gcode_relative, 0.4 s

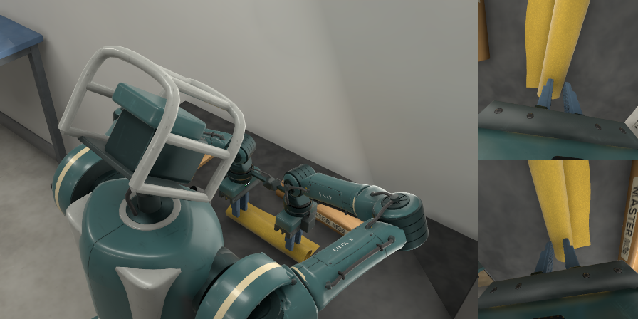R 413 -19 49, 0 1 -100, 100 7 0, 20. L 400 157 49, 1 1 -100, -100 -7 -1, 20. Base. Camera -311 -545 1050, 55 54 -64, 71 -71 1

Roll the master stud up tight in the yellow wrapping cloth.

T1 G91 G1 X30.6 Y2.1 Z1.1
T2 G91 G1 X30.8 Y1.9 Z1.5 A0.0 B0.0 C0.0 S20.5
